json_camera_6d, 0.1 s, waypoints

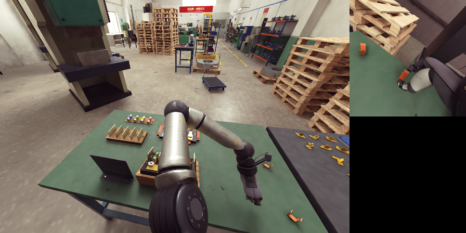R 313 320 463, 31 78 55, -17 61 -77, 13, tips 13 21 104, 13 56 105, 5 38 53, -9 36 47. Base. Head -80 38. Camera 1456, 0 -79 -62
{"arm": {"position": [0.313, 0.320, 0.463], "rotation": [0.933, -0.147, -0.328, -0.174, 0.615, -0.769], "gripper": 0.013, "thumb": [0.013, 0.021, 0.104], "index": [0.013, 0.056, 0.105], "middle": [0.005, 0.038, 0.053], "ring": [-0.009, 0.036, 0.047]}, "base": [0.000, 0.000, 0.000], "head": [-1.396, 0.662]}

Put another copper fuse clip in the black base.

{"arm": {"position": [0.253, 0.269, 0.511], "rotation": [0.952, -0.277, -0.126, 0.081, 0.629, -0.773], "gripper": 0.000, "thumb": [0.013, 0.032, 0.101], "index": [0.014, 0.045, 0.102], "middle": [0.005, 0.038, 0.052], "ring": [-0.009, 0.036, 0.047]}, "base": [0.000, 0.000, 0.000], "head": [-1.393, 0.662]}
